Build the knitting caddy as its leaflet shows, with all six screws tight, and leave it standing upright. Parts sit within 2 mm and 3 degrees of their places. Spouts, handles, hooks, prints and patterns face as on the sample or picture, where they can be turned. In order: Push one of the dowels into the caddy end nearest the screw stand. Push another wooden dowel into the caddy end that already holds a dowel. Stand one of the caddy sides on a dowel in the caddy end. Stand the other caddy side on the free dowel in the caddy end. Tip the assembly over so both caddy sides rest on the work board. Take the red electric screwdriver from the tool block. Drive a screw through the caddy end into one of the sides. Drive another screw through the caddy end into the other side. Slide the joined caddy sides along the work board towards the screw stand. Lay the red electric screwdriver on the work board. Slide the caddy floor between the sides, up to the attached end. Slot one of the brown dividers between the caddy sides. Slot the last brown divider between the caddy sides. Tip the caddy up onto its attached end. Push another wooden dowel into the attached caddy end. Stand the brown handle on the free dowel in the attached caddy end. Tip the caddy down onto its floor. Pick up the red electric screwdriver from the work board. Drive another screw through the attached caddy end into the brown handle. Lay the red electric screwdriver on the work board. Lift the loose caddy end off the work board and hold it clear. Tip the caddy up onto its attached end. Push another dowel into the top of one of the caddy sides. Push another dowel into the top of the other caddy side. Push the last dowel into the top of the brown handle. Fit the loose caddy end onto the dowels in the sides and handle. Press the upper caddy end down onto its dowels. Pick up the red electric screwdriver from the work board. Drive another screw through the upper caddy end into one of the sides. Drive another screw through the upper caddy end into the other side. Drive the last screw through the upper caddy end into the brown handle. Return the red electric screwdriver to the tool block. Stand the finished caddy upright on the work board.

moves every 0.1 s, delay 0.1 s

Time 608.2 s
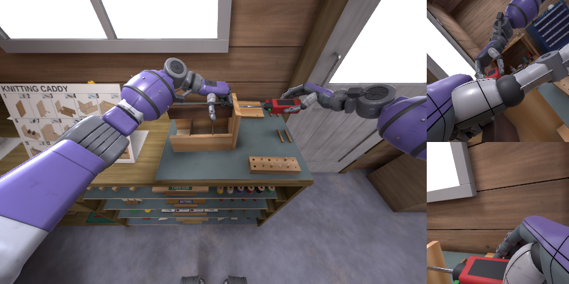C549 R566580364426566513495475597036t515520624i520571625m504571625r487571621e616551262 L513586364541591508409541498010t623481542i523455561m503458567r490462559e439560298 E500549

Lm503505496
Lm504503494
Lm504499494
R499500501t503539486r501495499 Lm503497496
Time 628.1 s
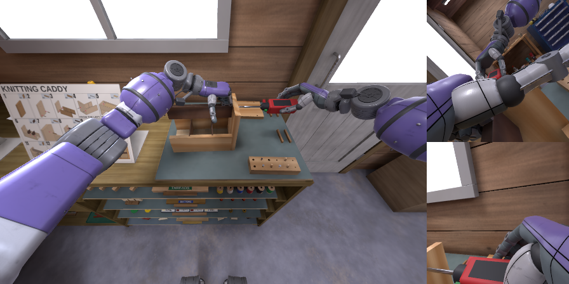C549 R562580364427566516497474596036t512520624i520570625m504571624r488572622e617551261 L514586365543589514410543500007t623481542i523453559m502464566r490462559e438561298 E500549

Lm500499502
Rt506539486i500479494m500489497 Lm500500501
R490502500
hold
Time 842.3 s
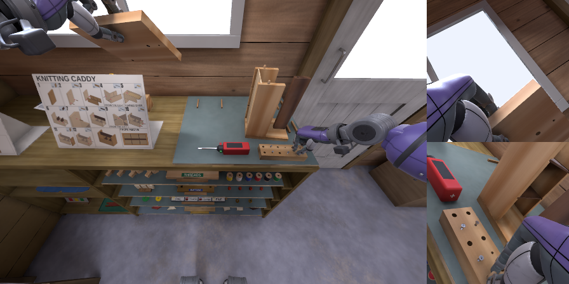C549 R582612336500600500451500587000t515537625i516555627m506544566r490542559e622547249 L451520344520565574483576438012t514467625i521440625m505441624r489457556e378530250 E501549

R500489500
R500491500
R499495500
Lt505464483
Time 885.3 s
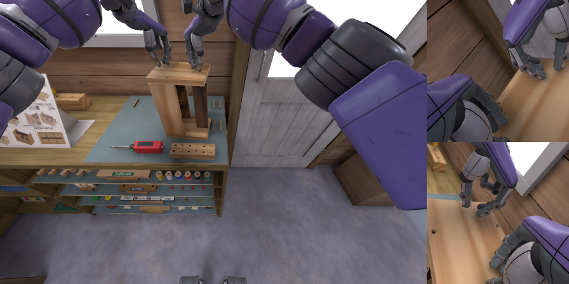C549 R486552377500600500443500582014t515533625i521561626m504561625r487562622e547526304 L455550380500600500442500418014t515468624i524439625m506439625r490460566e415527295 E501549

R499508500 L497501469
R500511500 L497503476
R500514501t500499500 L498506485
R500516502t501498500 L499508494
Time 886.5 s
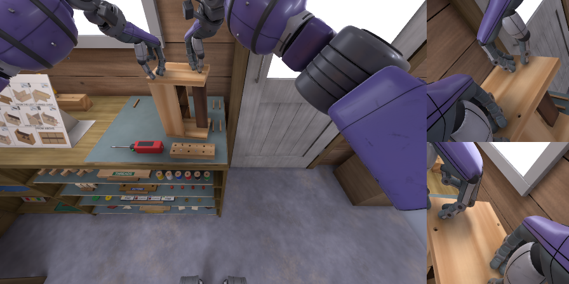C549 R486553378499600501443498582012t514534623i521562625m504561625r487562622e547527306 L454553368502600503443504418013t516470624i523442624m506441624r490460566e403533289 E501549

R500518504498501499500t504495502 Lt500491498i500500501m500501500r500500497
Lt500489497i500500501m500502500
Rt504494502i500499500 Lr500500497
Rm499500500 Lr500500497
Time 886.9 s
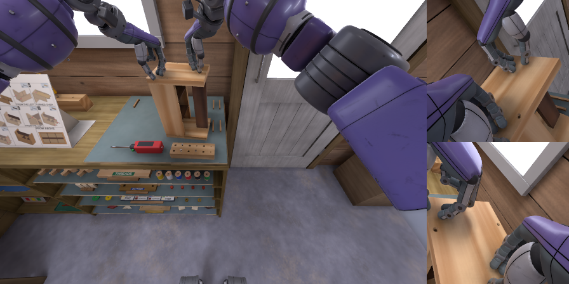C549 R486553378499600501443499582012t514534624i521561625m505561625r487562622e547527306 L454553368502600504443504418012t515470624i523442623m506443623r490460563e403533289 E501549

Rt505494502
Rt505493502 Lt500491498m500499501r500500497
hold
Rt505493502i501500500 Lt500492498i501499501r500499497
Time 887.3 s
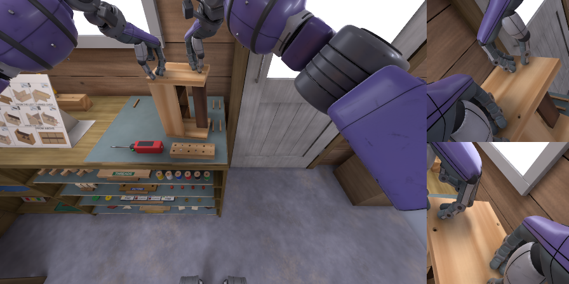C549 R486553378499600501443499582012t514534624i521561625m504561625r487562622e547527306 L454553368502600503443504418012t515470625i523442623m506443623r490459559e403533289 E501549

R499515504 L497522503t500493498m500498501
R499511504t505492502 L497519503t500494498i501498501r500499499
R499504503 L498513503
R499496502t504492502i499501500 L498506502t500493498i500499501
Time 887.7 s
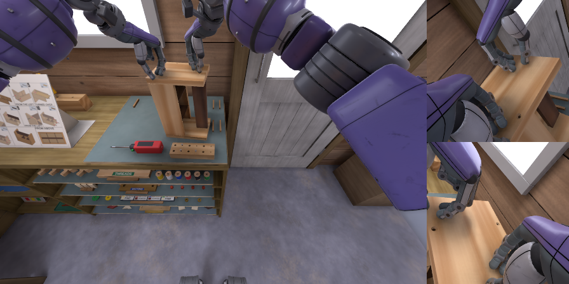C549 R486552377500600500443500582013t517532624i522561625m504561625r487562622e546526305 L454553367501600502443502418012t516470624i523442623m506444623r490458558e404532289 E501549

R499490502t503493502 L498499502t500490498m500499501
R499488501t499500500 L498492502i500500501r500499499
R499493500t497505499 L499489501t499493499e502490501
R500498500t496506498 L500491500t499505501i501498501m501496501r500502508
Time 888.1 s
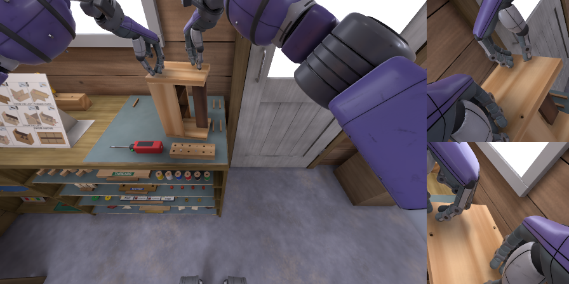C549 R486548377500600500443500582018t518528626i521562625m504561625r487562622e546524304 L454550367500600500442500418004t516461623i523442624m506442624r490458557e405530289 E501549

L500496500t499507502r500502509
hold
hold
hold
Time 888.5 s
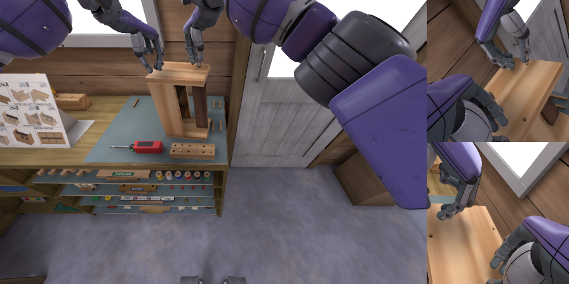C549 R486548377500600500443500582014t515532624i521562625m504561625r487562622e546524304 L453548367500600500442500418014t515468625i524439625m507438625r490460566e405529289 E501549

hold
hold
R500503501 L500502500
hold
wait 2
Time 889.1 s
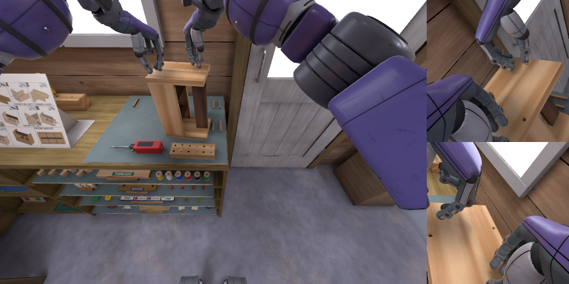C549 R486549377500600500443500582014t515532624i521562625m504561625r487562622e546524304 L454549367500600500442500418014t515468625i524439625m507438625r490460566e405529289 E501549

R500489500 L500489500
R500479499 L500479500
R500482499 L500483499
L500495499
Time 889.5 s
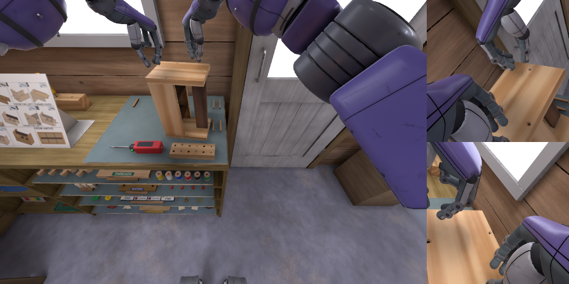C549 R486543377500600500443500582014t515532624i521562625m504561625r487562622e544520303 L453543367500600500442500418014t515468625i524439625m507438625r490460566e406526290 E501549

L500500501
hold
hold
hold
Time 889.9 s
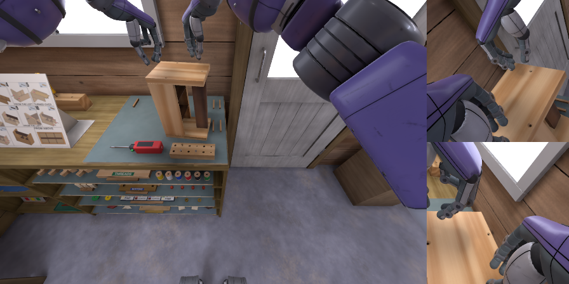C549 R486542377500600500443500582014t515532624i521562625m504561625r487562622e543520303 L454542367500600500442500418014t515468625i524439625m507438625r490460566e407526290 E501549

hold
R500500500
L500500500
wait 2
R500500501
hold
B501501500
B502505500
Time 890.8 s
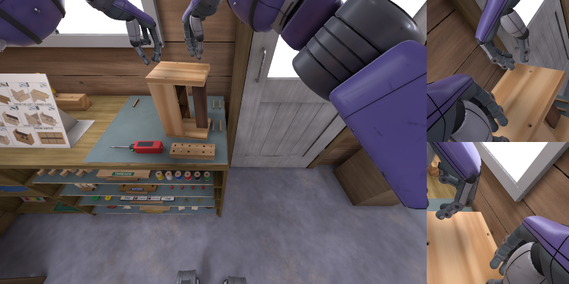C549 R486542377500600500443500582014t515532624i521562625m504561625r487562622e543520303 L453542367500600500442500418014t515468625i524439625m507438625r490460566e406526290 E501549

B504511500
B507518500
B510524500
B512528500
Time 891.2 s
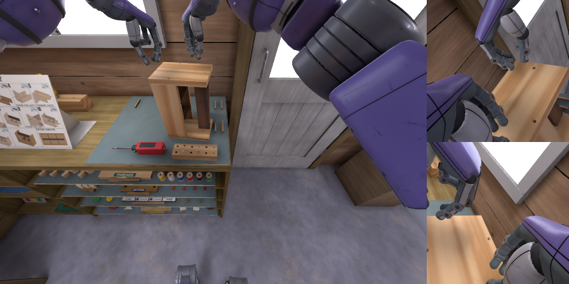C549 R486542377500600500443500582014t515532624i521562625m504561625r487562622e541520304 L453542367499600500442500418014t515468625i524439625m507438625r490460566e405526291 E501549

B513531499
B514534499
B514535500
B515536500
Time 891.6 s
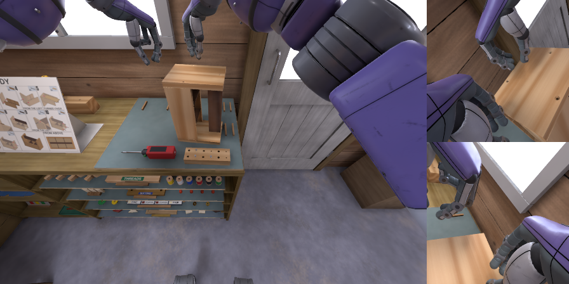C549 R486542377500600500443500582014t515532624i521562625m504561625r487562622e541520304 L453542367500600500442500418014t515468625i524439625m507438625r490460566e404526290 E501549

B514535500
B514533500
B513530500
B511527499
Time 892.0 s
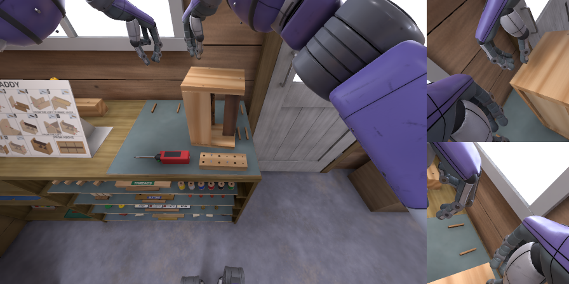C549 R486542377500600500443500582014t515532624i521562625m504561625r487562622e542520304 L454542367500600500442500418014t515468625i524439625m507438625r490460566e405526290 E501549

B509523499
B507518500
B505511500
B502505500
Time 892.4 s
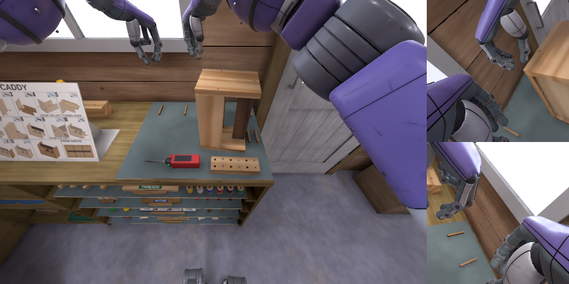C549 R486542377500600500443500582014t515532624i521562625m504561625r487562622e543520303 L454543367500600500442500418014t515468625i524439625m507438625r490460566e407526290 E501549

hold
hold
hold
hold
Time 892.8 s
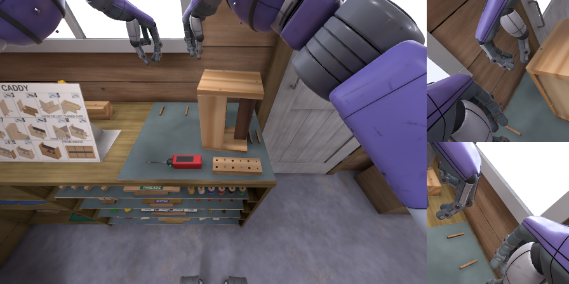C549 R486542377500600500443500582014t515532624i521562625m504561625r487562622e543520303 L453542367500600500442500418014t515468625i524439625m507438625r490460566e406526290 E501549

R499500493500501501500t500498500i500502500m500503500r500502500 L498501494
R499500483499502503500t500492500i500508500m500509500r500508500 L495501485
R499500469498504506500t500487500i500513500m500514500r500510500 L491501474
R497500457497505508500t500483500i500517500m500516500r500516500 L489502464
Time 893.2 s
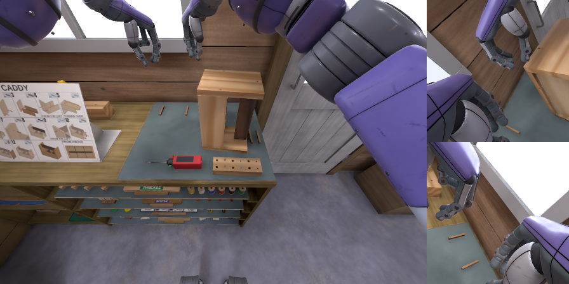C549 R486542372497600499445499584023t515528624i521566625m504567625r487567622e552523304 L452543363500600500442500418014t515468625i524439625m507438625r490460566e401527286 E501549

R497500450497505509500t500483500i500517500m500516500r500513500 L487502457
R496500447497506509500r500513500e533514496 L485502454
R496501445496506509500e529511495 L484503452
R496501445495506509500 L484503452
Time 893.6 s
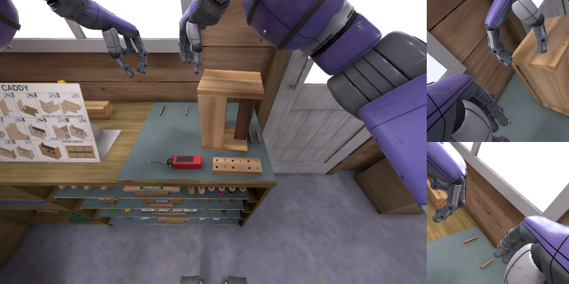C549 R484542351484599497453495588059t515510624i521585625m504584625r487583622e566530302 L446544344499600501443500418014t515468625i524439625m507438625r490460566e389530272 E501549

R496501446495506510500 L485503456
R496500446496506510500 L488502461e482498466
R496501445496506510500 L491502470e486497471
R496503448496506509500 L494501480
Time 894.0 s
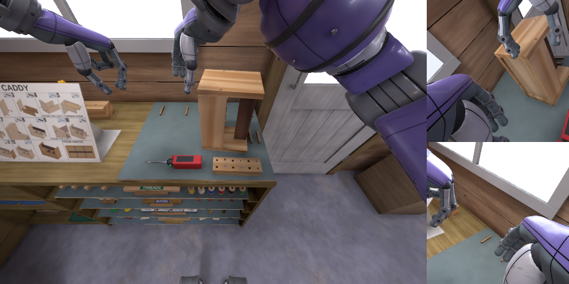C549 R482542327469595494462493592062t515508624i521585625m504585625r487586622e573535300 L441545326499600501443500418014t515468625i524439625m507438625r490460566e380530257 E501549

R496511460496507509500 L497501491
R496521475496507510500 L499500498
R495535492495507511500
R496545506496507511500
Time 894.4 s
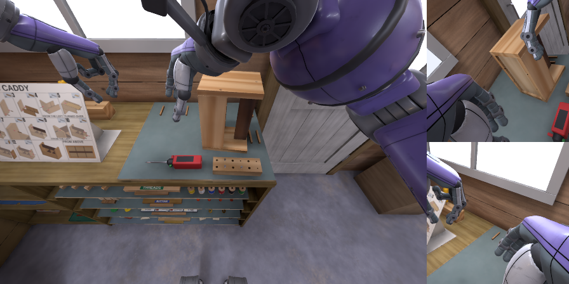C549 R480548312455589494473493596062t515508624i521585625m504585625r487586622e576544299 L440545322500600500442500418014t515468625i524439625m507438625r490460566e380530255 E501549

R496552513496507511500
R496551515496507511500e512543481
R496553516496508512500e510542478
R496553516497508512500e507542475
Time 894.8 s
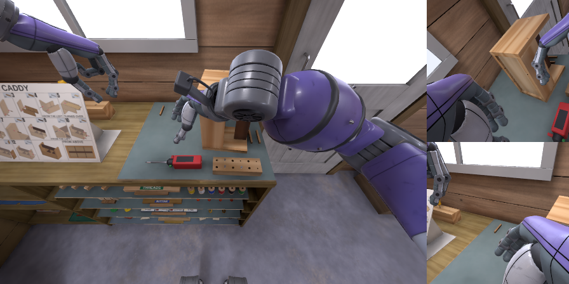C549 R477570318440580494485496599062t515508624i521585625m504585625r487586622e581564291 L440545322500600500442500418014t515468625i524439625m507438625r490460566e380530255 E501549

R496554516497508511500e504540474
R496552515497507510500e501536474
R497551512498506508500e499532476
R497548509499505506500e498527478
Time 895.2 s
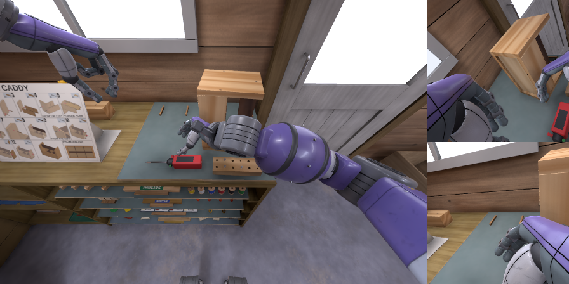C549 R475592324428569497496499600062t515508624i521585625m504585625r487586622e582579280 L440545322500600500442500418014t515468625i524439625m507438625r490460566e380530255 E501549

R498535505499503504500
R500523502
R500511500
R500504500
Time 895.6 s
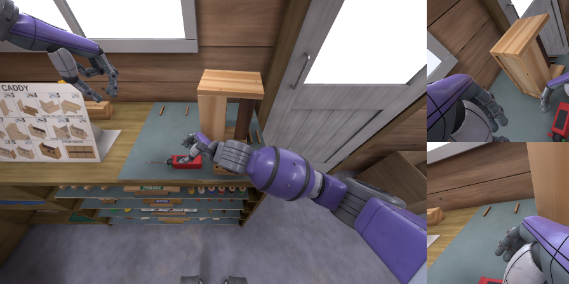C549 R474606326424566499499500600062t515508624i521585625m504585625r487586622e581585275 L440545322500600500442500418014t515468625i524439625m507438625r490460566e380530255 E501549

hold
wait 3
R500499500
hold
R500499500
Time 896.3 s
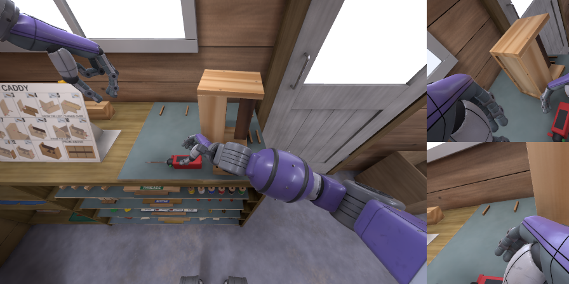C549 R474606326425566499499500600062t515508624i521585625m504585625r487586622e581585275 L440545322500600500442500418014t515468625i524439625m507438625r490460566e380530255 E501549

hold
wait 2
R500503500
R500508500
R500513500
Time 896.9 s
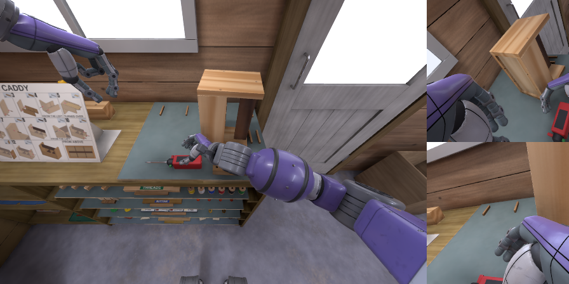C549 R474606326425566499499500600062t515508624i521585625m504585625r487586622e581585275 L440545322500600500442500418014t515468625i524439625m507438625r490460566e380530255 E501549

R500517500
R500519499
R500519499
R500516500
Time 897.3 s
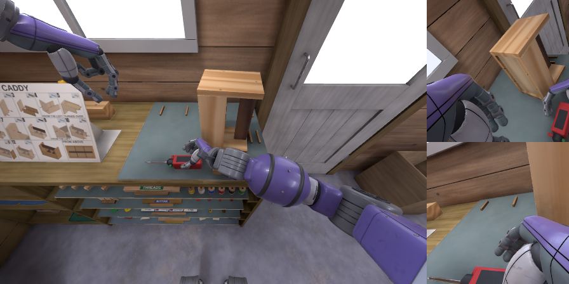C549 R474614326425566499499500600062t515508624i521585625m504585625r487586622e580588272 L440545322500600500442500418014t515468625i524439625m507438625r490460566e380530255 E501549

R500510501
hold
R500501500
hold
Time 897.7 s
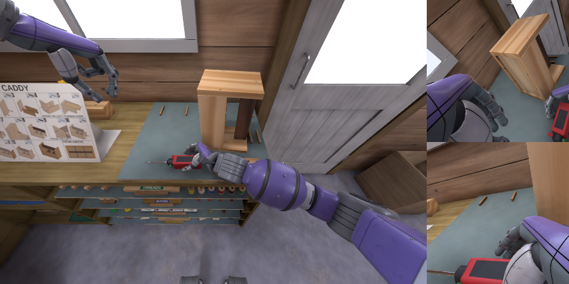C549 R474617326425566499499500600062t515508624i521585625m504585625r487586622e579589271 L440545322500600500442500418014t515468625i524439625m507438625r490460566e380530255 E501549

hold
Rt500506500i500495500m500495500r500495500
hold
Rt500506500i500495500m500495500
Rt500504500i500495500m500495500r500495500
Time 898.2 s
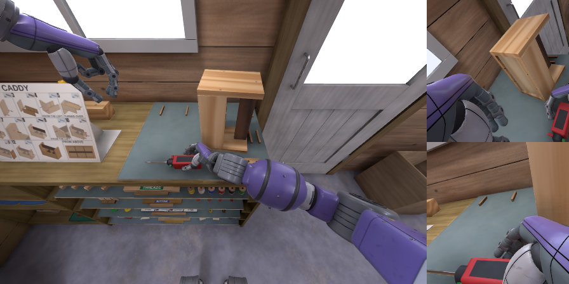C549 R474617326425566499499500600052t515514624i521581625m504580625r487581622e579589271 L440545322500600500442500418014t515468625i524439625m507438625r490460566e380530255 E501549

Rt500504500i500495500m500495500r500495500
Ri500495500m500495500r500495500
Rt500504500i500495500m500495500r500494500
Ri500495500m500495500r500494500
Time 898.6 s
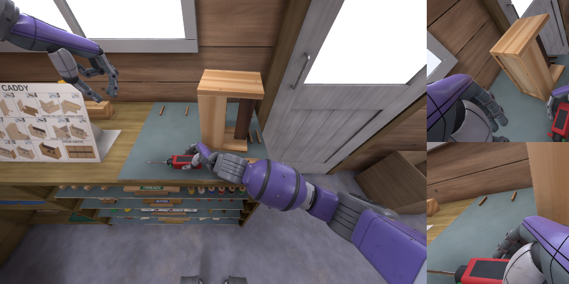C549 R474617326425566499499500600042t515518624i521575625m504575625r487575622e579589271 L440545322500600500442500418014t515468625i524439625m507438625r490460566e380530255 E501549

Rt500504500i500495500m501500500r500494500
Rt500501500i500499500m501500500r500499500
Rt501515498i500494499m500497499r500497499
Rt502529492i500486496m500491497r501495499
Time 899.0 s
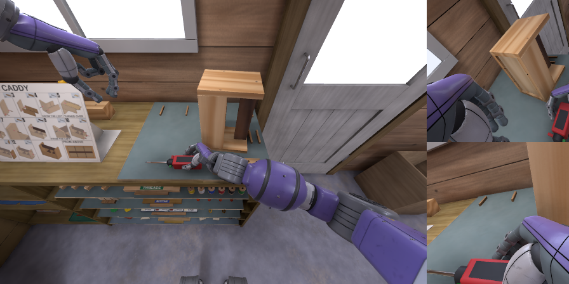C549 R474617326425566499499500600039t515519624i521572625m504573625r487572622e579589271 L440545322500600500442500418014t515468625i524439625m507438625r490460566e380530255 E501549

Rt503538487i500480494m500489497r501494498
Rm500490497
Rt503538487i499478494m500488497
hold
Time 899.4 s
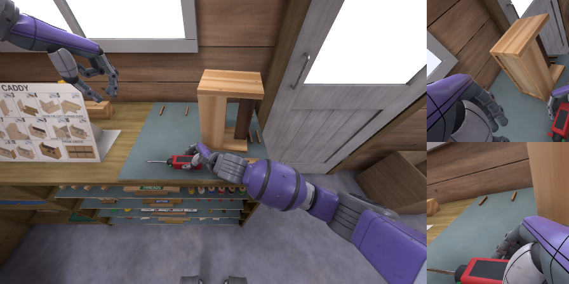C549 R474617326425566499499500600036t516521624i521572625m504572625r488571622e579589271 L440545322500600500442500418014t515468625i524439625m507438625r490460566e380530255 E501549

hold
Rt502538486
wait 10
R500497500
R500492500e502495505
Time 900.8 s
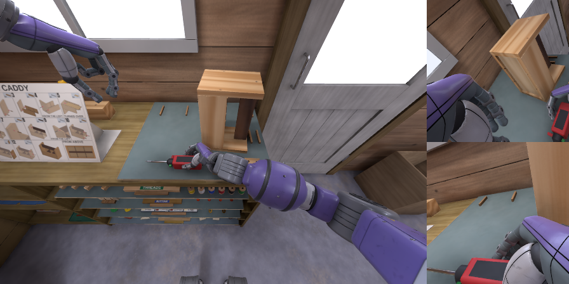C549 R474617326425566499499500600036t516521624i521571625m504571625r488571621e579589271 L440545322500600500442500418014t515468625i524439625m507438625r490460566e380530255 E501549

R500484500e503492508
R500478500
R500475500
R500476500
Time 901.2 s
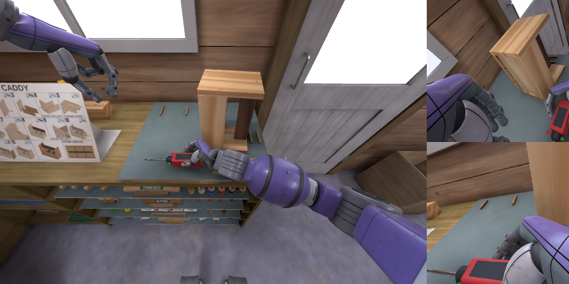C549 R474611326425566499499501600036t516521624i521572625m504571625r488571621e580586274 L440545322500600500442500418014t515468625i524439625m507438625r490460566e380530255 E501549

R500482500
R500488500t501538486r500496499
R500494500
hold
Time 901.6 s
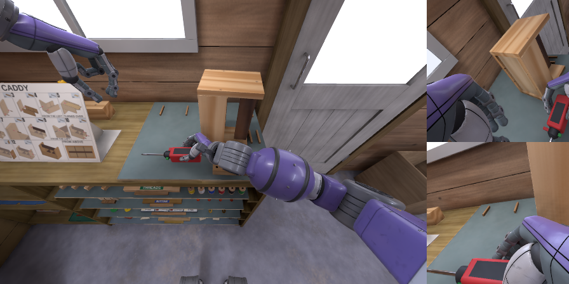C549 R474604326425566499499500600036t515521624i520571625m504571625r487571621e581584275 L440545322500600500442500418014t515468625i524439625m507438625r490460566e380530255 E501549

hold
hold
hold
R501498500502498499500
R503495500504496497500
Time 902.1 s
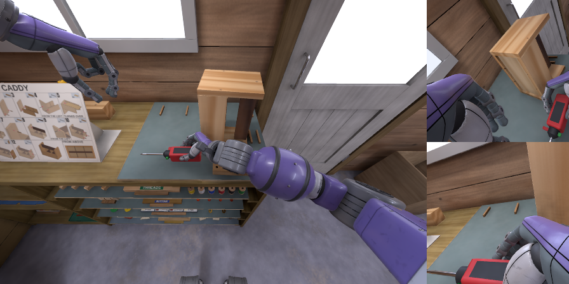C549 R474604326425566499499500600036t515521624i520571625m504572625r487572621e581584276 L440545322500600500442500418014t515468625i524439625m507438625r490460566e380530255 E501549

R506492500506493495500
R509489499509490493500
R510488499511489492500
R510487499511488492500e515476509
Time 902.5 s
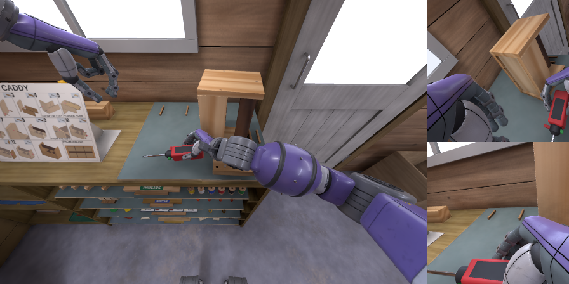C549 R477600326431572498487490599036t515521624i520571625m504572625r487572621e586578278 L440545322500600500442500418014t515468625i524439625m507438625r490460566e380530255 E501549

R510486499511488492500e515474510
R510486500511488491500
R510487499511488491500
R510486499511487492500
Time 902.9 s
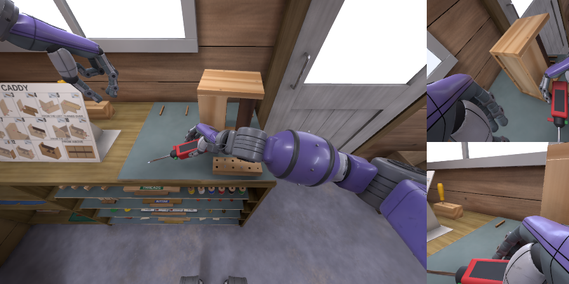C549 R482595326441580500468477592036t515521624i520571625m504572625r487572621e591567282 L440545322500600500442500418014t515468625i524439625m507438625r490460566e380530255 E501549

R510487499511487492500
R510487499512488491500
R510487499512488491500
R510487499511488491500
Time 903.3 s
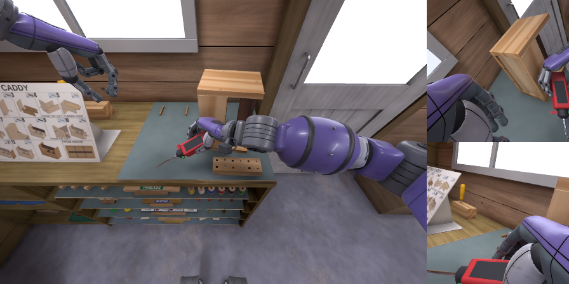C549 R486590325451587504448467579036t515521624i520571625m504572625r487572621e596557284 L440545322500600500442500418014t515468625i524439625m507438625r490460566e380530255 E501549

R510487499511488491500
R510488498511488492500
R509487498511488492500
R510487498511488491500e507472500
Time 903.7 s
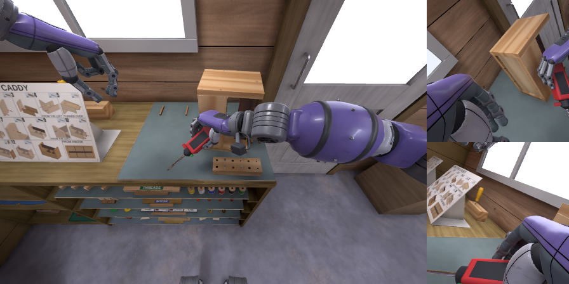C549 R491585325461591511431463562036t515521624i520571625m504572625r487572621e599547284 L440545322500600500442500418014t515468625i524439625m507438625r490460566e380530255 E501549

R510488498511488491500e505472500
R510488499511488492500e506475498
R510488498511488492500e504475498
R510487498511488491500e505475497
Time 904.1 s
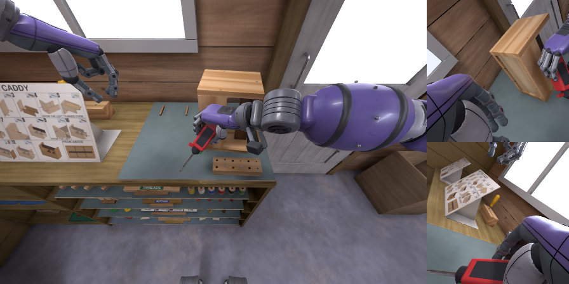C549 R496581325470593521417464542036t515521624i520571625m504572625r487572621e602536283 L440545322500600500442500418014t515468625i524439625m507438625r490460566e380530255 E501549

R510487498511488491500e505477496
R510487498511488491500e505478495
R510488498511488491500e503478495
R510489498511488491500m501488496r500496500
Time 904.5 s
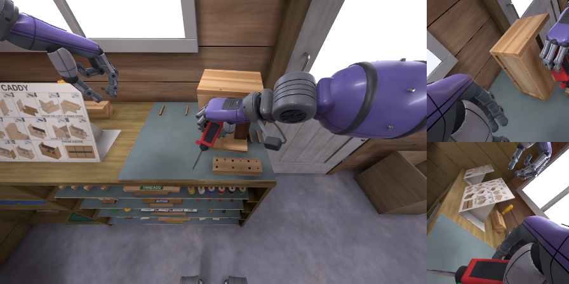C549 R500575325477592532407470521036t515521624i520571625m504572625r487572621e604527281 L440545322500600500442500418014t515468625i524439625m507438625r490460566e380530255 E501549

R510489498512487491500
R510489498511488492500
R510487498512488491500
R511488498512488491500r500494499
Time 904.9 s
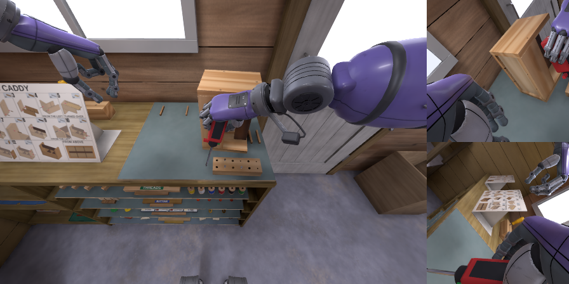C549 R505571324482588543402480499036t515521624i521571625m504572625r487572622e606521279 L440545323500600500442500418014t515468625i524439625m507438625r490460566e380530255 E501549

R511488498511488491500
R510489498511488491500
R509492498511489492500
R509497499509490493500
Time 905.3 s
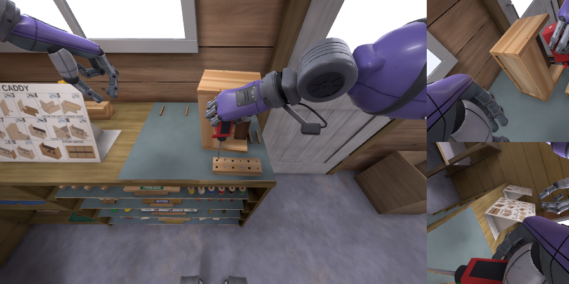C549 R509566324484582555402495479036t515521624i521571625m504572625r487571622e608519276 L440545323500600500442500418014t515468625i524439625m507438625r490460566e380530255 E501549

R506505499506493495500
R503512500503496497500
R502514500
R501510500501500500500
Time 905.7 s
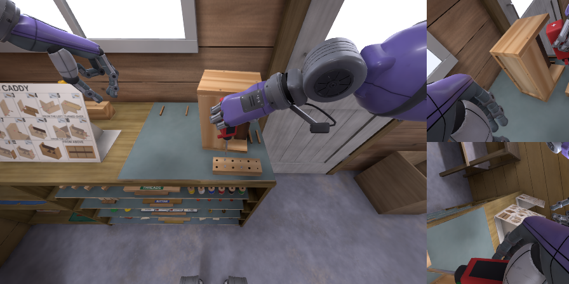C549 R511569324484579560405503470036t515521624i521571625m504572625r487571622e609521275 L440545323500600500442500418014t515468625i524439625m507438625r490460566e380530255 E501549

R500506499
hold
hold
hold
